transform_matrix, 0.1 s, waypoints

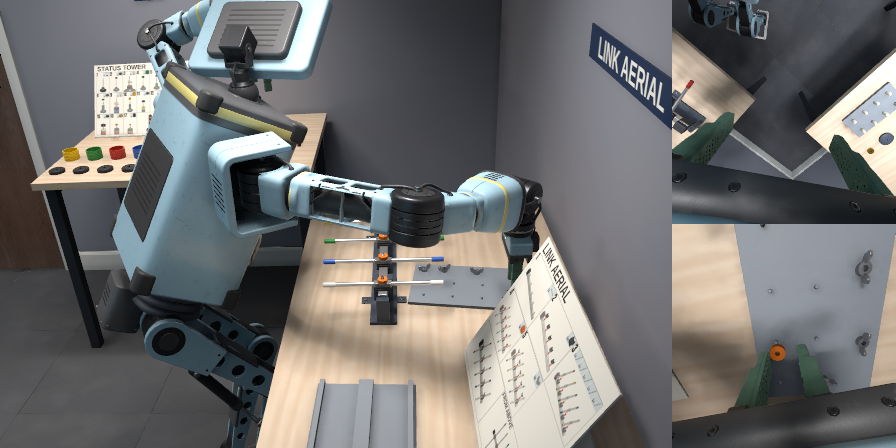R 553 -460 818, 0 0 -100, 50 87 0, 30. L 290 356 1136, 0 0 -100, 0 100 0, 110. Base. Camera -296 -1437 1628, 36 81 -46, 90 -43 -7
right matrix: -0.866 0.500 -0.005 0.553 0.500 0.866 0.005 -0.460 0.007 0.002 -1.000 0.818; gripper: 0.030
left matrix: -1.000 0.000 0.000 0.290 0.000 1.000 0.000 0.356 0.000 0.000 -1.000 1.136; gripper: 0.110
base: 0.000 0.000 0.000

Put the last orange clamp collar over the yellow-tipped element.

right matrix: -0.869 0.495 0.003 0.556 0.495 0.869 -0.005 -0.476 -0.005 -0.003 -1.000 0.803
left matrix: -1.000 0.000 0.000 0.290 0.000 1.000 0.001 0.356 0.000 0.001 -1.000 1.136
base: 0.001 0.000 0.001
